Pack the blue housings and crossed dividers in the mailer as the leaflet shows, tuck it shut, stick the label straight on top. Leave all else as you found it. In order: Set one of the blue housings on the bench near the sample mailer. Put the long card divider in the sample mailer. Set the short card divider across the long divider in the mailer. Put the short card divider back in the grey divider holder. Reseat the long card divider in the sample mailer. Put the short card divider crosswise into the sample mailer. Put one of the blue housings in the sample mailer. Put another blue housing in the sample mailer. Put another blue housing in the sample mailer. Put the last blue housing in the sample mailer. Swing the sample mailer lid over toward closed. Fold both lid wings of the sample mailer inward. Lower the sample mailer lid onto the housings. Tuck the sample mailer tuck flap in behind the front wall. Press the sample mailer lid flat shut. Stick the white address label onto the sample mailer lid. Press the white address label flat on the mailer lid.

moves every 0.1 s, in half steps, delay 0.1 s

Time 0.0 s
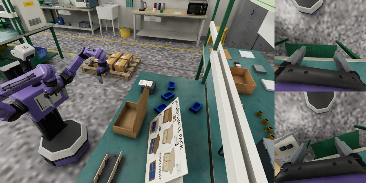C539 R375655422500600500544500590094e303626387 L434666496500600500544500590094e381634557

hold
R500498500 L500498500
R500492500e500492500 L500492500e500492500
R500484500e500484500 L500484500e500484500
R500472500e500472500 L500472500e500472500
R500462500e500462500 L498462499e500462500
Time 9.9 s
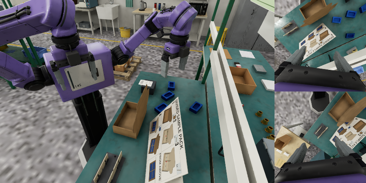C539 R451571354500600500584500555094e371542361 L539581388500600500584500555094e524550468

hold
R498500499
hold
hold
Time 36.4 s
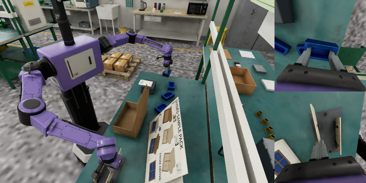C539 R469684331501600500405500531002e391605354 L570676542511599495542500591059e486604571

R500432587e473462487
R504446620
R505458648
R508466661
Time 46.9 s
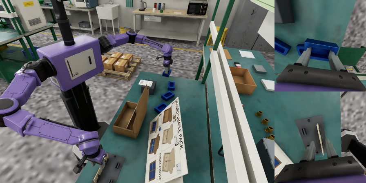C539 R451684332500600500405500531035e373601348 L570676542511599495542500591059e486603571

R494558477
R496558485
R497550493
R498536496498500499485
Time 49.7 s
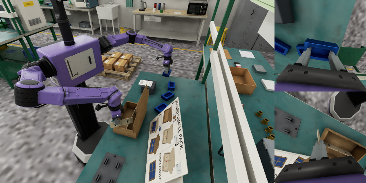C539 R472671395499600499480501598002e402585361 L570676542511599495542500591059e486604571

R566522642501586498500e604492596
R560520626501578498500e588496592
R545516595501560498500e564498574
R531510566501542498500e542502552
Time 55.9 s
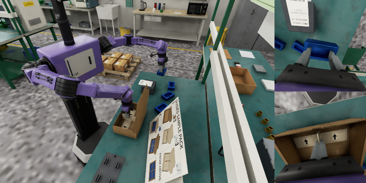C539 R483694421500600500531500595002e423595381 L551658520512599495541500591059e479611576

R496514502499498497520e502508501 L395416380
Re500502500 L395426373
R500504500500500500500 L395438368499498502500
R501500498500500500500 L395450361
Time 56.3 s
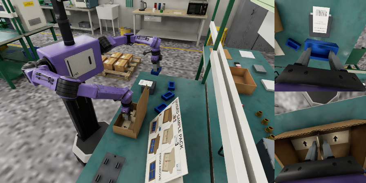C539 R482696421501600500531500595022e423596381 L536646502512599495540500592059e483606574

R498494499 L396460357501496503500
R498478499 L398474353501496503500
R498454499 L400486350502494501500
R498426496502502501500e486458486 L404502348499494502500
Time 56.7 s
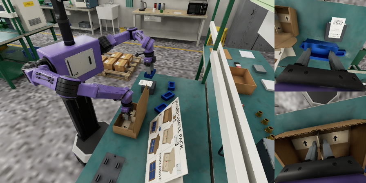C539 R482693421500600500531500595022e423594381 L521642480512599496538500593059e492590564

R496406492506506502500e477448477 L407514347499494502500e556396365
R489398476519520508500e459456453 L410526347499494502500e550412348
R481402456533536512500e441470434 L414538347499494502500e543430334
R474414435548552518500e424494416 L419554348499494502500e536450327
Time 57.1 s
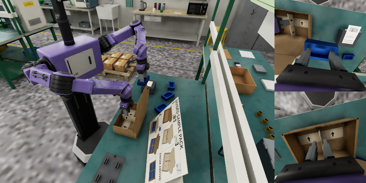C539 R481679418498600506538495592022e418587376 L508644458512599497535499594059e500575542

R469426420559562523500e412512408 L429572354e526474327
R469434410566568524500e406526411 L444600371497496501500e522506340
R470436408569572526500e404532420 L461624395497496501500e519534359
R471436406569574526500e405534430 L480632425e516552388
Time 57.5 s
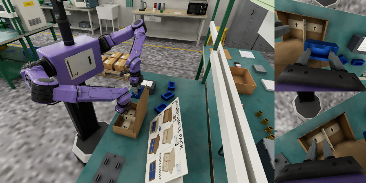C539 R477669406495592538567475570022e404589362 L499657438512599497532499595059e504573517

R473436407569574526500e406536440 L494626448e513558415
R475434404569574526500 L500600467e509548443
R476434402570574525500 L502570479e505538463
R475432400570574525500 L501540488
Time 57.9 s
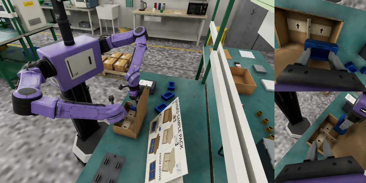C539 R473659392504574568590468529022e390594354 L499674431512599496531500595059e506581506

R478432396570574525500 L499518494500498500500
R479432395569574526500
R480432393569572526500
R482436397566568524500 L499498502500500500500
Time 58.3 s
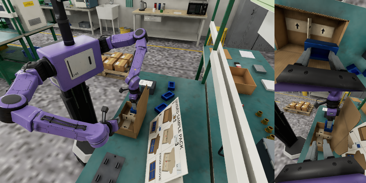C539 R470649377526548584596478483022e378598349 L499677430512599497531500595059e506582505

R482444404561562521500
R486456423548550518500
R490468446536536512500
R495482468
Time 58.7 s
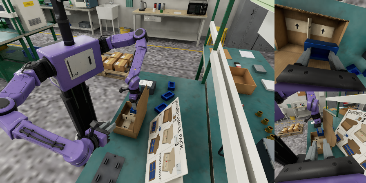C539 R468641364546529584588496453022e368600348 L499677430512599497531500595059e506582505

R498492484509510504500
hold
L500498500
hold
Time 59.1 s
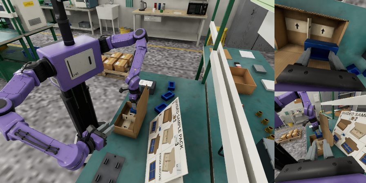C539 R468640362549526583586500449022e367600348 L499677430512599496531500595059e506582505

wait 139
R502508516491492496513 L500498522
R502520533481480492500 L502498544
R507536558467464488500e540500505 L504498582e507494579
R511548577456450483500 L507498613e506498610
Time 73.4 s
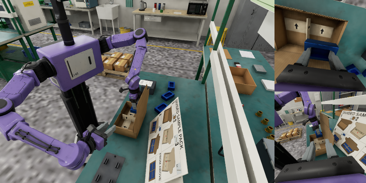C539 R468642364546529584588496453035e369600348 L499677433512599497531500595059e507582509

R514558591446440481500 L508498640e500502641
R515562596441436477500 L507498656e489510665
R516564595436434477500 L506502658e477526676
R516562592436432477500 L501510650
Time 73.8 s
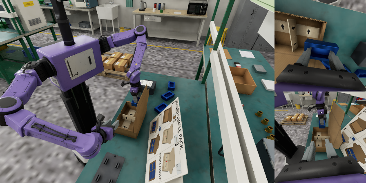C539 R470650377524548584596478485035e380598350 L501677453512599496531500595059e506583532

R518558589434432476500 L500534620
R518558584436430477500 L500556584
R521556581434432476500e577470536 L500578550
R523556578436432477500 L500588526
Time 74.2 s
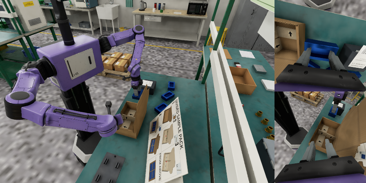C539 R473659391504572569591468528035e392594354 L501682471512599496531500595059e502589547

R526558580436432477500 L501582513
R528558584437432475500 L500568507
R531560588437432475500 L499550504
R534558590437432475500e592472582 L499536504
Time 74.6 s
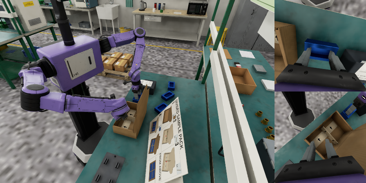C539 R477668403494591541570474567035e405589363 L501694473512599497531500595059e504593544

R535556585441436477500e588482587 L499522502
R535550578447442479500 L500510500498500499490
R527540561459456482500 L501502498498500499490
R519528544472470488500 L500500500500500500493
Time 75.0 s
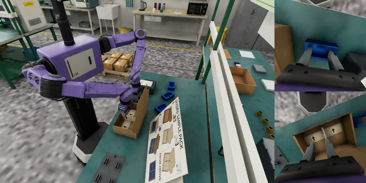C539 R482677416496599510541492591035e418587376 L501698474512599496531500595049e505594543

R511516524484484492500 L498500499500500500500
R505508511 L498496499
L498478499
L500454500e488488528
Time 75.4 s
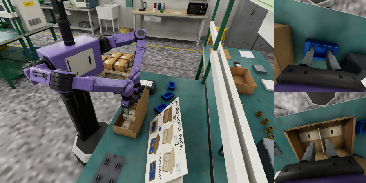C539 R484680420500600500532500595035e420587380 L501698474512599496531500595043e505593543

L500424500e481484540
L499406502
L497414501
L497434501
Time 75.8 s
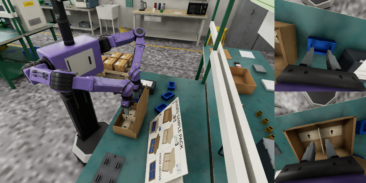C539 R484680420500600500532500595035e421587380 L501687474512599496531500595043e502591549

L498460499
hold
hold
hold
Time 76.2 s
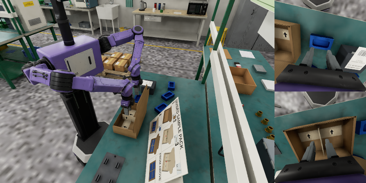C539 R484680420500600500532500595035e420586380 L501681474512599496531500595043e500590551

hold
R499514502501498503500
R499530502499498504500
R497548501501498506500
R497558501501500506500e515542510
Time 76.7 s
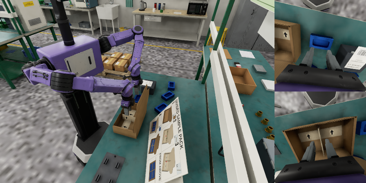C539 R484682420499600500531500595035e422589381 L501681474512599496531500595043e500589551

R497562501e513544509
R497560501e510542507
R500550500e509532508
R500536500500500500485e503528502
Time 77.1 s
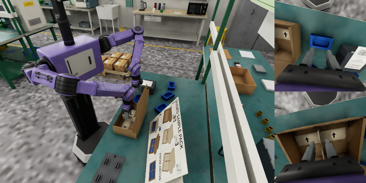C539 R483691420497600501531500595035e423595382 L501681474512599496531500595043e501589551

R500522500e502518501
R500510500498500499465e500508500
R500504500
R500500500500500500500
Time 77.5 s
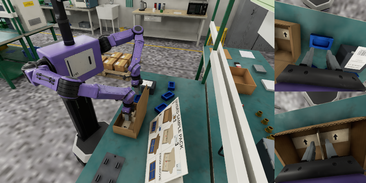C539 R484695420497600501531500595035e424597382 L501681474512599496531500595043e500589551

hold
R500496500
R500480500501500498500
R500460500499500497500 L499500497500502500520
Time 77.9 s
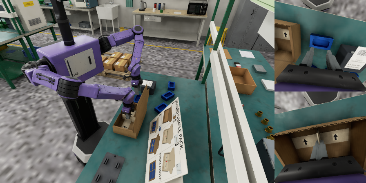C539 R484695420497600501531500595002e424597382 L501681474512599496531500595043e500589551

R500436500 L496496481502510501500
R499420497498498496500 L490492457502522501500
R496410492499494497500e479444481 L483486421503540502500e531470410
R488412478499488497500e469446470 L473480389505556503500e534466376
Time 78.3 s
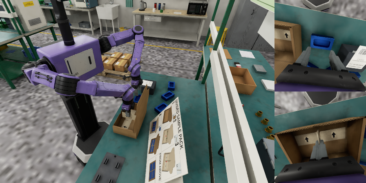C539 R484686420499600500531500595002e422589380 L501680471511599496536500593063e503587545

R469424448500472500500e451458448 L463478360505572503500e534470352
R452440417500456500500e431468427 L454480345505584503500e525478339
R437458389500440500500e413484411 L445484344507592504500e514492339
R431470368500430500500e399498406 L440490348507596504500e505506347
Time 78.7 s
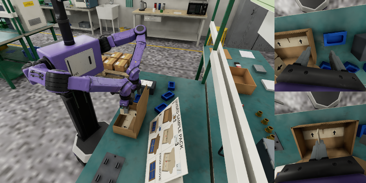C539 R480674413500600500517500599002e413583371 L496677451508600496567497574063e507583522

R433482355500426500500e394512410 L438498358507598504500e496520358
R440488348499426502500e393522419 L437504367506600506500e490530371
R445496344499426502500e399528431 L442510378506600506500e483538381
R452500341499426502500e404534441 L449514385506600506500e480546393
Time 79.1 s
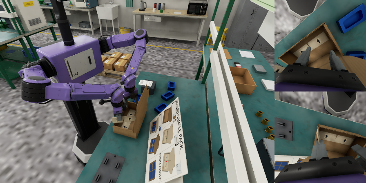C539 R470671391500600500479500598002e397585358 L487677430504600497595497532063e506586502

R453504339499426502500e409536452 L458518397504594505500e478550404
R453508339499426502500e416536461 L468520411505586503500e476548417
R450512340499426502500e418538467 L478518432503566502500
R451516343499424502500 L486512452502548501500
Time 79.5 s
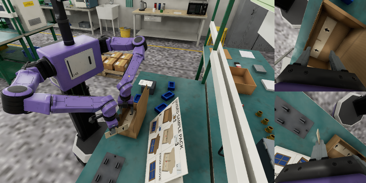C539 R463671368500600500444500583002e384591351 L481680414500600500599500485063e503593488

R447522345500422500500 L493508474
R448524350500422500500 L498504489500514500500
R451524364498430499500 L501502496
R458522383498438499500e467528492 L501500498
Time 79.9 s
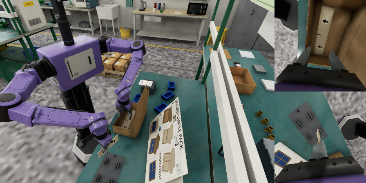C539 R456674344499600501416499555002e375596349 L479681410500600500595500469063e502595485

R468518411498454499500e477528495
R478512440498468499500e483522496
R487508465e494514498
Re496504499
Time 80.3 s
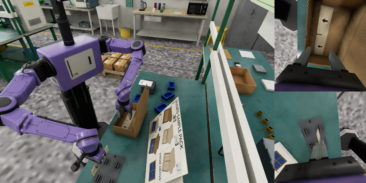C539 R451677331500600500406500533002e372599348 L479681410500600500595500469063e502595485

hold
R498500499500498500500
hold
hold
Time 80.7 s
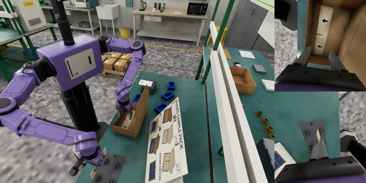C539 R450677329500600500405500531002e372600348 L480681410500600500595500469063e502595485

hold
R502514501 L500520500
R502530501 L499540502
R501548503 L499562502
R500558500e505514503 L500572500e497544491
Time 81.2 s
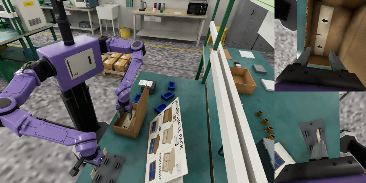C539 R450680330500600500405500530002e373601348 L479684410500600500595500469063e501597484

R499554502e508524503 L500576500
R499546502 L500574500
R499536502 L500562500
R500532500 L499550502
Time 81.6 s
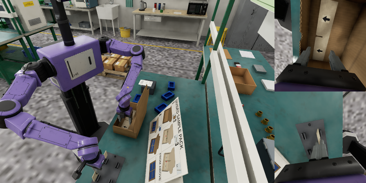C539 R450688330500600500405500530002e374604348 L480695410500600501595500469063e500604482

R500530500 L500538500
R500528500 L500530500
R500526500 L498520499497500501500
R500524500 L500512500497500501460
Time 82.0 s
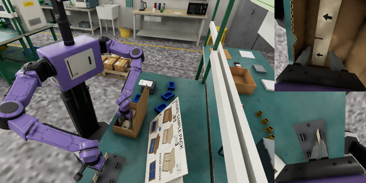C539 R450691330500600500405500530002e375605349 L479701410500600500595500469063e499607481

L501504498497500501460
R500524500502502501533 L502502497500500500460
L502502497500500500471
Le501506503
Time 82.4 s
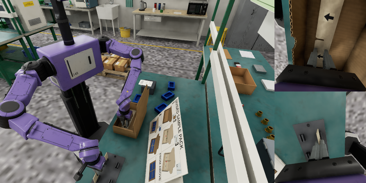C539 R450694330500600500405500531033e376607349 L479702410500600499595500469006e500607481

L500502500500500500500
R499492502 L499498502
R499476502 L500482500
R500454500e486486496 L500462500
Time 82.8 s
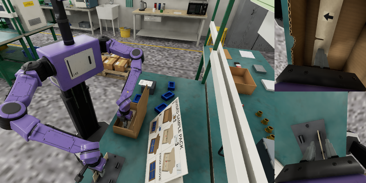C539 R450694330500600500405500531035e376606349 L479702410500600500595500469000e500607481

R501426503 L501438498
R501404513500506500500 L499424502
R502394540500520500500e482466495 L499414502e510452514
R505398573500536500500e478448497 L499412502e506452516
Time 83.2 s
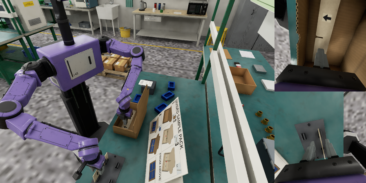C539 R450684330500600500405500532035e372601348 L479693410500600499595500469000e501601483

R506406610500556500500e483446501 L498410503499498504500e509454518
R509414635500568500500e493438503 L493412507497494508500e512456529
R508418651502578501500e503438507 L482408517491484521500e521462552
R506420660502582501500e515436510 L469406525484472535500e530474582
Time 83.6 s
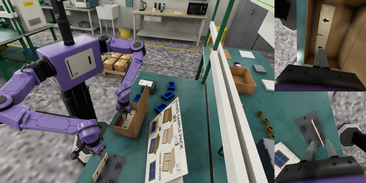C539 R452670346501600499417501556035e370593348 L479680410498600499595502470000e503594487

R507422663502584501500e526434515 L459412533477462552500
R509422664501584503500e537428520 L452422536471454565500
R509422664502584501500e546422528 L453434534469448573500
R509422664502584501500e553418535 L458446530466444576500
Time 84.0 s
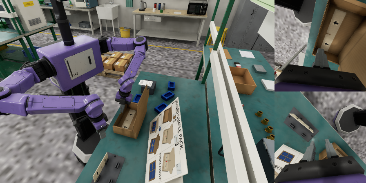C539 R453658369501600499448501586035e374582351 L473667415475596485596523487000e508594504

R509424664502584501500 L466456523465444578500
R507422663502584501500 L472460517465444578500
R507422663502584501500 L477464513465444578500
R506424660502582501500e561402579 L482464512465444578500
